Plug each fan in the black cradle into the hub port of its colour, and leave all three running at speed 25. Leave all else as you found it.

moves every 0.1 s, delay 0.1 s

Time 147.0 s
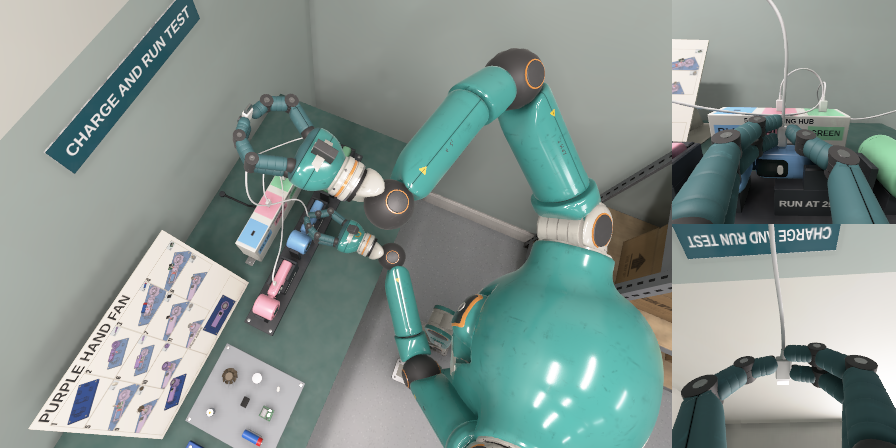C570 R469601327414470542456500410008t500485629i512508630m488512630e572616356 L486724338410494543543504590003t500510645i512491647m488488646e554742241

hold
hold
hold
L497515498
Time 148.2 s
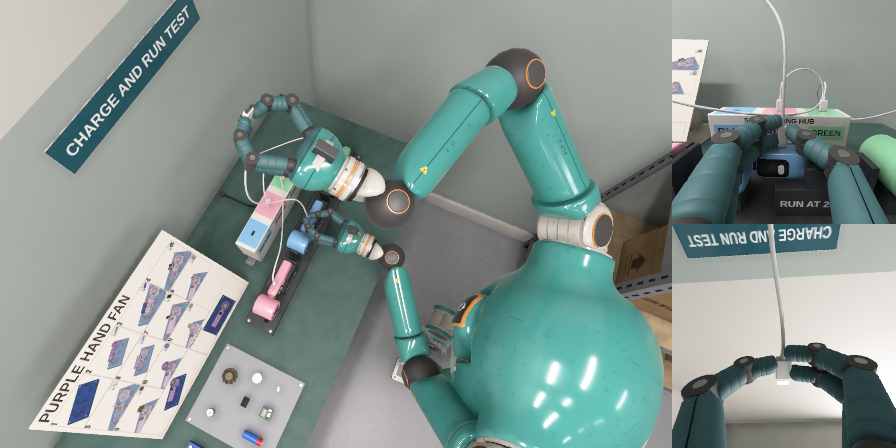C570 R469601327414470542456500410008t500485629i512508630m488512630e572616356 L485724338410494544543504590003t500510645i512491647m488488646e554743240

hold
hold
L496516498
hold
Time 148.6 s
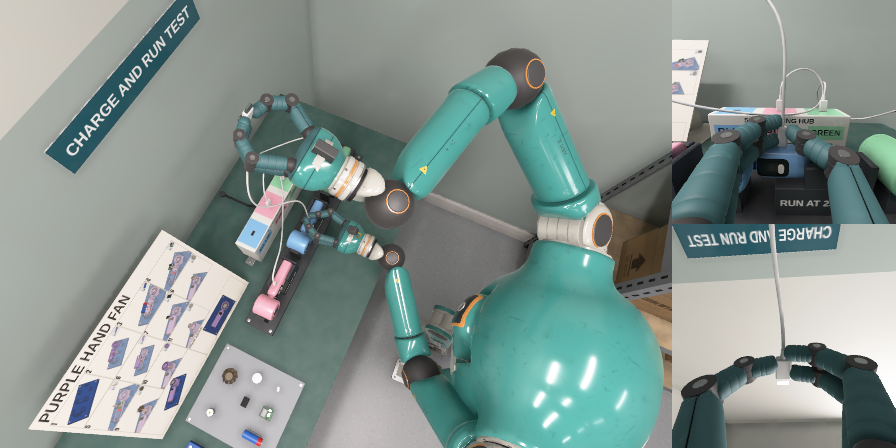C570 R469601327414470542456500410008t500485629i512508630m488512630e572616356 L485725338410493544543504590003t500510645i512491647m488488646e554743240

hold
hold
hold
hold
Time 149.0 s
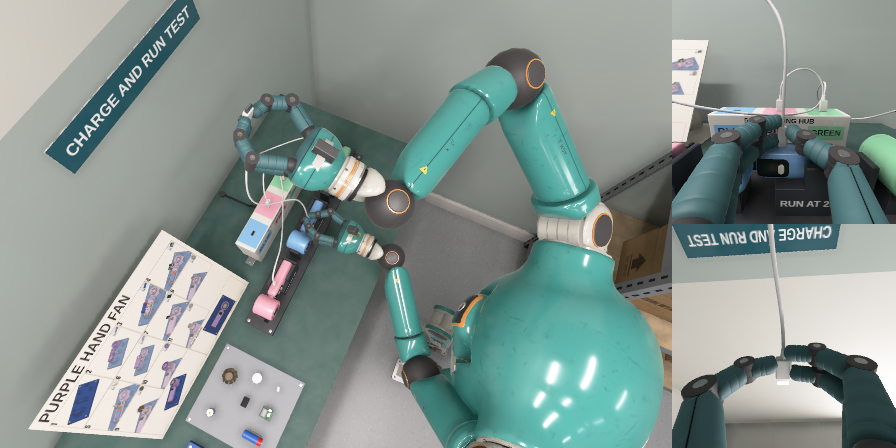C570 R470601327414470542456500410008t500485629i512508630m488512630e572616355 L485725338410494544543504590003t500510645i512491647m488488646e554743240

hold
L496517498
hold
L495517498
L494517498
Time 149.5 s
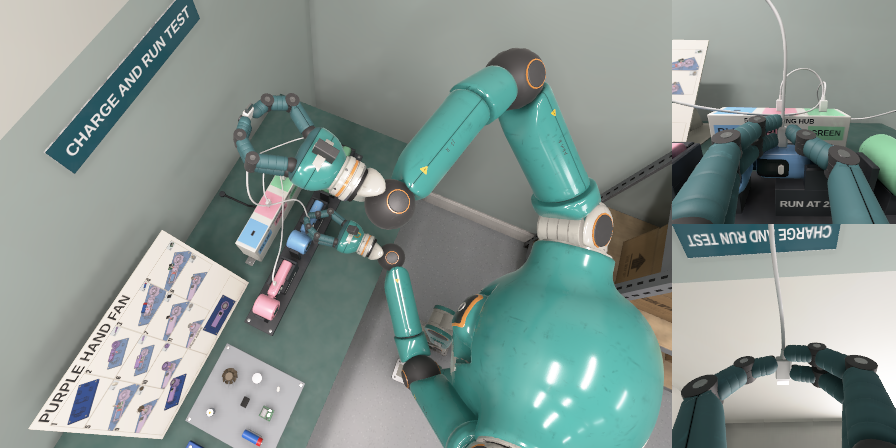C570 R470601327414470542456500410008t500485629i512508630m488512630e572616355 L485725338410493544543504590003t500510645i512491647m488488646e554743241

hold
L495517498
L497517497
L498517496
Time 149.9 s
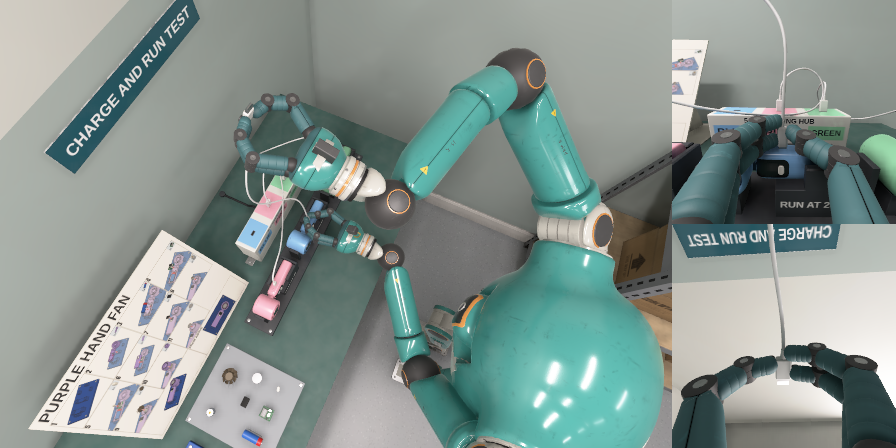C570 R470601327414470542456500410008t500485629i512508630m488512630e572616355 L485725338410494544543504590003t500510645i512491647m488488646e554743241

hold
L497517497
hold
L496517498
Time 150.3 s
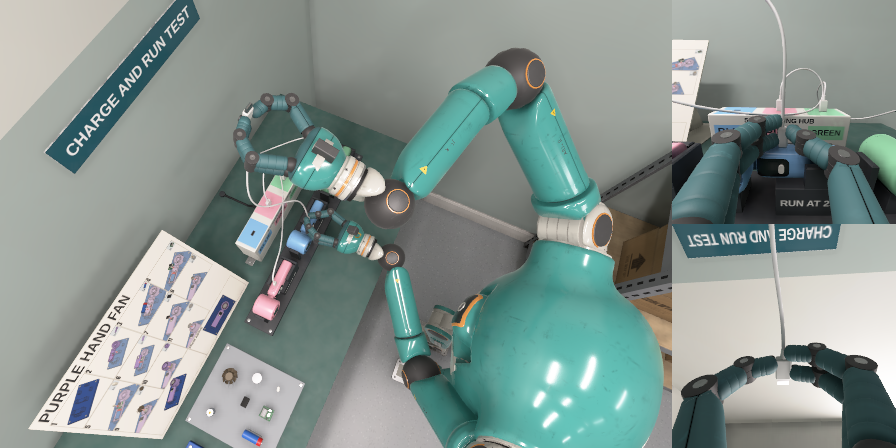C570 R469601327414470542456500410008t500485629i512508630m488512630e572616356 L485725338410493544544504590003t500510645i512491647m488488646e554743240

hold
hold
hold
hold
